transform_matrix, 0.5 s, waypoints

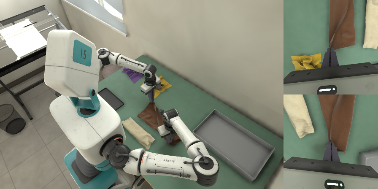R 355 -229 22, 0 0 -100, 94 -33 0, 2. L 472 37 68, 0 0 -100, -100 -1 0, 3. Base. Camera -42 -532 1025, 40 52 -76, 74 -67 -7
right matrix: 0.330 0.944 0.004 0.355 0.944 -0.330 0.000 -0.229 0.001 0.004 -1.000 0.022; gripper: 0.002
left matrix: 0.007 -1.000 -0.001 0.472 -1.000 -0.007 -0.001 0.037 0.001 0.001 -1.000 0.068; gripper: 0.003
base: 0.000 0.000 0.000

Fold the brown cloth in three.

right matrix: 0.268 0.963 0.003 0.367 0.963 -0.268 0.001 -0.235 0.002 0.003 -1.000 0.047; gripper: 0.004
left matrix: 0.006 -1.000 0.000 0.469 -1.000 -0.006 -0.001 0.036 0.001 0.000 -1.000 0.070; gripper: 0.004
